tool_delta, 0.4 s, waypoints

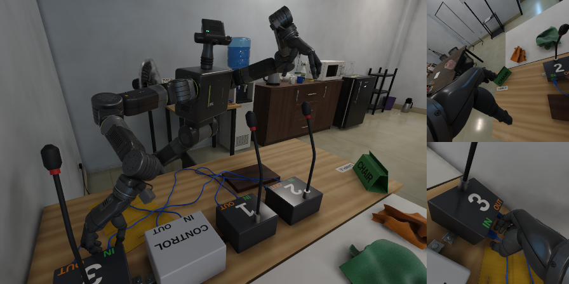R -264 460 385, -2 100 -8, -83 -6 -55, 28, tips 15 25 124, 21 69 125, 4 68 125, -13 66 121, -28 69 110. L 334 95 863, 0 100 0, -81 0 58, 96, tips 15 12 123, 21 -106 124, 4 -106 125, -13 -107 122, -28 -104 102. Base. Camera 1269, 0 40 91, 100 0 0

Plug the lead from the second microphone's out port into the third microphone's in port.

R457504460499499496502t500499500i500501500m500501500r501503500l500501499 L500500500 B500500500
